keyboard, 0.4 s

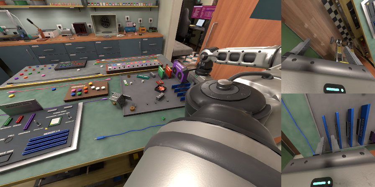R 297 368 450, -1 100 -1, -20 0 98, 19. L -500 120 -204, 0 100 0, 57 0 82, 110. Base. Head -55 40. Camera 437, 0 64 77, 100 0 0

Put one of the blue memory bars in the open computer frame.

R> f13
